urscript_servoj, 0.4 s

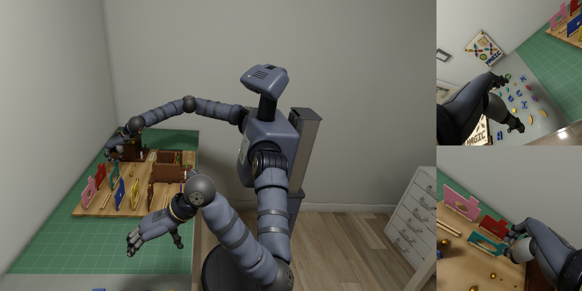R joints 93 26 -100 73 62 -57 58, 715 -124 138, 5 0 -100, 100 1 5, 9, tips 15 35 123, 23 59 125, 6 60 125, -10 40 65, -22 39 59. L joints 6 62 36 121 70 -103 13, 407 455 246, 0 0 -100, -100 0 0, 96, tips 15 12 123, 21 -106 124, 4 -106 125, -13 -107 122, -28 -104 102. Torso joints 653. Base. Camera 306 902 784, -7 -88 -46, -100 4 7
servoj([1.6271, 0.4464, -1.7486, 1.2674, 1.0907, -0.9994, 1.0134]) # right
rq_move(231) # right
set_thumb([0.015, 0.035, 0.123]) # right
set_index([0.023, 0.059, 0.125]) # right
set_middle([0.006, 0.060, 0.125]) # right
set_ring([-0.010, 0.040, 0.065]) # right
set_little([-0.022, 0.039, 0.059]) # right
servoj([0.1058, 1.0766, 0.6197, 2.1179, 1.2176, -1.8017, 0.2311]) # left
rq_move(0) # left
set_thumb([0.015, 0.012, 0.123]) # left
set_index([0.021, -0.106, 0.124]) # left
set_middle([0.004, -0.106, 0.125]) # left
set_ring([-0.013, -0.107, 0.122]) # left
set_little([-0.028, -0.104, 0.102]) # left
set_torso([0.653])
set_base([0.000, 0.000, 0.0000])

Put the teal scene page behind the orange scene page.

servoj([1.6065, 0.4443, -1.7513, 1.2621, 1.0730, -0.9824, 1.0189]) # right
rq_move(248) # right
set_thumb([0.015, 0.037, 0.124]) # right
set_index([0.023, 0.053, 0.126]) # right
set_middle([0.006, 0.056, 0.126]) # right
set_ring([-0.010, 0.040, 0.066]) # right
set_little([-0.021, 0.039, 0.059]) # right
set_base([0.000, 0.000, -0.0001])
